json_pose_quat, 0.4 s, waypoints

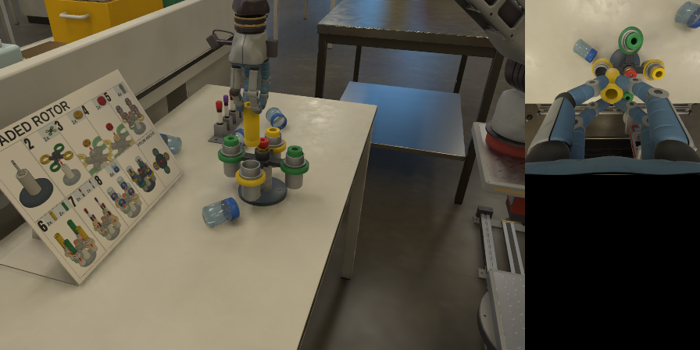R 898 370 248, 0 -1 -100, 0 -100 1, 8, tips 19 -12 146, 18 12 146, -18 10 145, -18 -12 146. Base. Camera 615 1180 601, 26 -81 -52, -95 -30 0
{"arm": {"position": [0.898, 0.370, 0.248], "rotation": [0.003, 1.000, 0.000, 0.002], "gripper": 0.008, "thumb": [0.019, -0.012, 0.146], "index": [0.018, 0.012, 0.146], "middle": [-0.018, 0.010, 0.145], "ring": [-0.018, -0.012, 0.146]}, "base": [0.000, 0.000, 0.000]}

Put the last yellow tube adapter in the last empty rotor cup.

{"arm": {"position": [0.889, 0.398, 0.231], "rotation": [0.001, 1.000, 0.000, 0.001], "gripper": 0.000, "thumb": [0.018, 0.000, 0.141], "index": [0.019, -0.006, 0.137], "middle": [-0.017, -0.003, 0.139], "ring": [-0.017, 0.005, 0.138]}}
